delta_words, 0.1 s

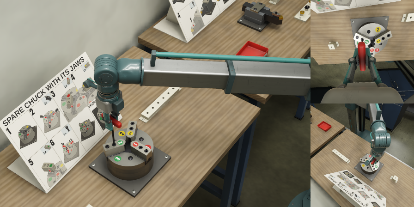R -145 1155 1033, 0 100 0, 63 0 78, 14. Base. Camera 1390, 0 72 70, 100 1 0

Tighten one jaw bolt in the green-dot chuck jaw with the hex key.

R right 1 down 3 cw 1 close 14
